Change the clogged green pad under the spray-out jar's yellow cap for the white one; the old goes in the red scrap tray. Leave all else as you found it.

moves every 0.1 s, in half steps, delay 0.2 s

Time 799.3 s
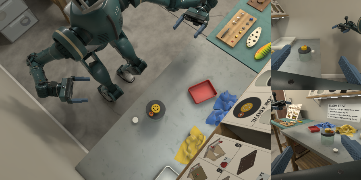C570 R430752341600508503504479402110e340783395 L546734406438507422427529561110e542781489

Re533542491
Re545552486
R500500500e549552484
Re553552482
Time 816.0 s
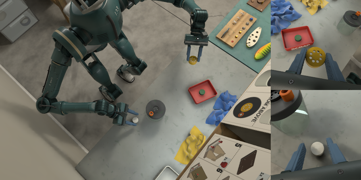C570 R486797312571569488483500401048e373770327 L561761381493566425401500510042e551766484

hold
R500500500500500500460
R500500500500500500460
R500500500500500500460
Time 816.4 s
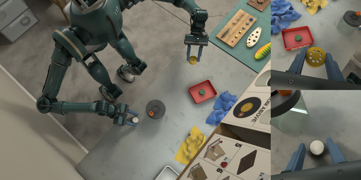C570 R486798312571569488483500401048e372771328 L561761381493566425401500510042e551766484

R500500500500500500465
hold
hold
R500496500
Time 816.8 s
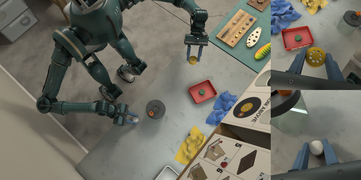C570 R486798312571569488483500401030e372771328 L561761381493566425401500510042e551766484

R500478500
R500460500
R500454500
R500460500
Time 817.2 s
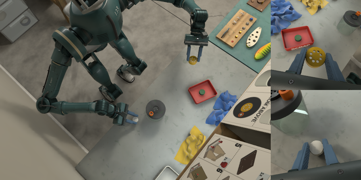C570 R486794312571569488483500401030e373769327 L561761381493566425401500510042e551766484

R500476500
R500492500
hold
hold
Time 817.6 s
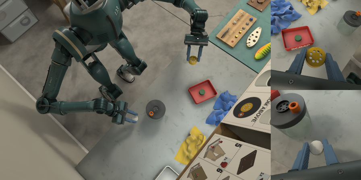C570 R485788312571569488483500401030e374768326 L561761381493566425401500510042e551766484

R504480502500496500500 L487500487500504500500
R506454504500490500500 L474500472500506500500
R513428507500484500500 L456500453500508500500
R525414510500478500500 L443498440500512500500
R552424520502474500500 L435500433500514500500
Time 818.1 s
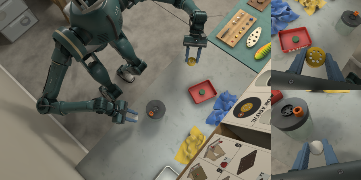C570 R486781313572569491488500401030e377766324 L557761377490566426401500513042e551767478

R579446530502472500500 L432500429500514500500
R591472533500474500500 L430500427500514500500
R587492531498480500500 L430500427498516500500
R566506523498486498500 L430498427498516500500
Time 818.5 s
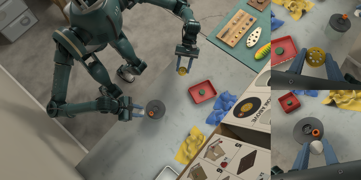C570 R499767318572569506508501400030e398766319 L542761362483567428403500523042e550766462

R543516515500490498500 L430498427500514500500
R520524504 L435500433500512500500e474496428
R506526502 L441500440498512500500e473498436
R500518500 L456500455498510500500
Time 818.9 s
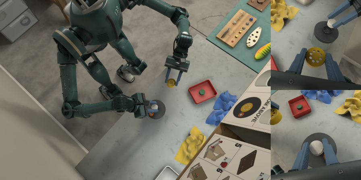C570 R512769322571569513518500402030e408768320 L527761346474567430406500534042e545765446

L474498470500506500500
L487500487
L496500496
hold
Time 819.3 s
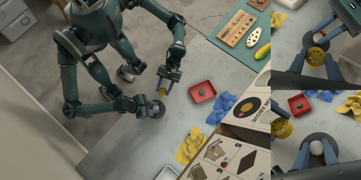C570 R512772322572569513518500402030e407769320 L519761337470566432409500540042e542764439

hold
R500506500
R500510500
R500510500
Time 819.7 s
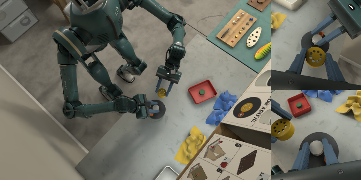C570 R512772322571569513518500402030e407770320 L519761337470566432408500540042e542764439

R500508500
R500510500
R500508500
R500506500
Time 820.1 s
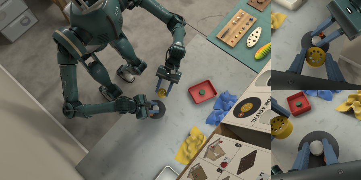C570 R512774322571569513518500402030e406770321 L519761337470566432408500540042e542764439

hold
hold
R500500500500500500516
hold
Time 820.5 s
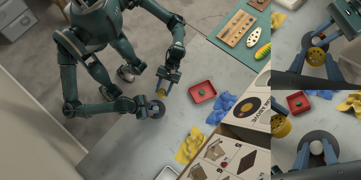C570 R512775322572569513518500402030e406771321 L519761337470566432408500540042e542764439

hold
hold
R500496500
R494482498
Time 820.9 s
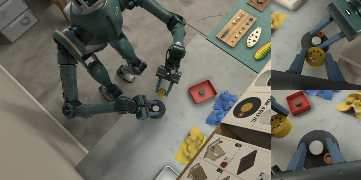C570 R512775322572569513518500402046e406771321 L519761337470566432408500540042e542764439

R484466497500500500524 L498502498
R463456495 L493504485
R445454492500500500540 L485508467
R431454487500500500538 L476514450
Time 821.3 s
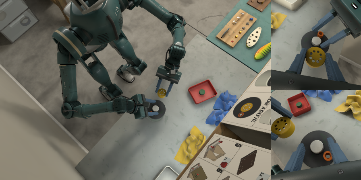C570 R508769322571569513518500402061e404768319 L518762335470566432408500540042e541764438

R427458488500500500540 L471518438
R441468491 L473520442
R459480495 L478526456
R482492497 L490530477
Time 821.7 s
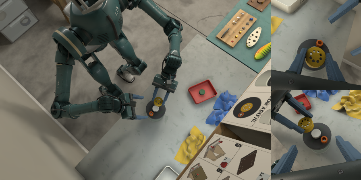C570 R494760319572568512517500402097e392763318 L513766323470567432409500541042e535762428

L497534492
L500530498
L500522500
L500516500
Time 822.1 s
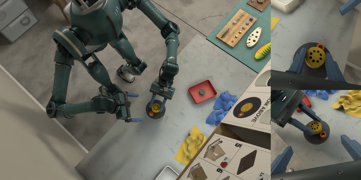C570 R492759319572569513518500402110e390762318 L511772320470566432408500540042e533765427

L500516500
L500520500
L500524500
L500524500
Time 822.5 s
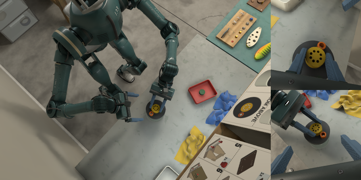C570 R491759319572569513518500402110e390762318 L511774320470565431408500540042e533766428

hold
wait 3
R502502496
hold
hold
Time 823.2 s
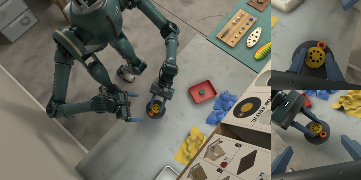C570 R491759319572569513518500402110e390762318 L511774320470565430408501540042e533766428

hold
L500512500
L500502500
L500494500
L500490500
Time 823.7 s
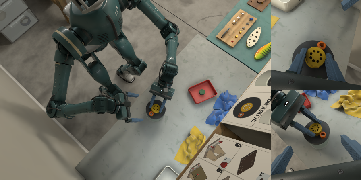C570 R492759319572569513518500402110e390762318 L511774320470566431409500540042e533766428

L500488500
hold
L500496500
R500500500
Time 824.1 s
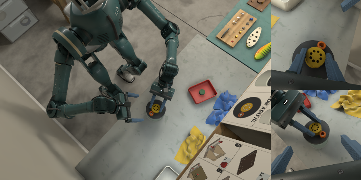C570 R492759319572569513518500402110e390762318 L511773320470567432408500540042e533765427

hold
L500502500
L500506500
L500508502
L500506502500500500515
hold
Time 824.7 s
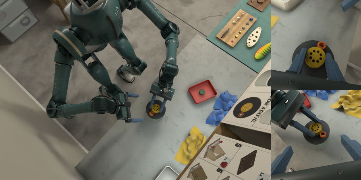C570 R492759319572569513518500402110e390762318 L511774320470566432408500540042e533765428

hold
hold
L500498502
L502482506
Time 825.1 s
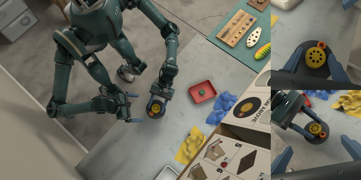C570 R492759319572569513518500402110e390762318 L511774320470566432408500540057e533765428

L507464513500500500519
L515452533e517490517
L524446550500500500540
L531446562500500500532
